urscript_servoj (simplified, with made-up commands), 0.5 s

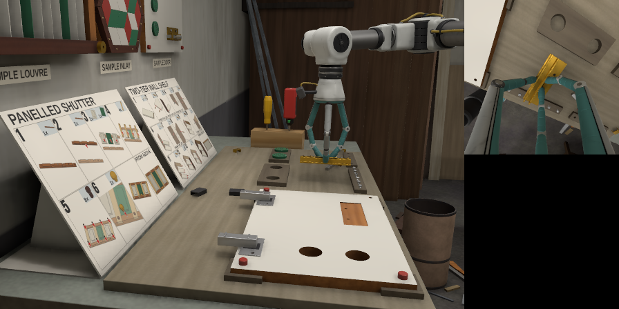R joints 86 101 -88 110 -91 86 -52, 331 -504 88, 0 0 -100, -48 -88 0, 19, tips 0 -19 200, 12 7 200, -12 7 200. Torso joints 375. Base. Camera 890 503 360, -28 -93 -23, -96 29 1
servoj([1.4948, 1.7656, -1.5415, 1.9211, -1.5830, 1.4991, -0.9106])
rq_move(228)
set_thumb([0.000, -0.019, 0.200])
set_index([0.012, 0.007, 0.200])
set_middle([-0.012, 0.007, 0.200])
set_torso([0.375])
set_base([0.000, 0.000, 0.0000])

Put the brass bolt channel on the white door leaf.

servoj([1.4812, 1.6480, -1.4994, 2.0166, -1.5849, 1.5299, -1.1028])
rq_move(249)
set_thumb([0.000, -0.007, 0.197])
set_index([0.007, -0.001, 0.197])
set_middle([-0.007, -0.002, 0.197])
set_base([0.000, 0.000, -0.0001])
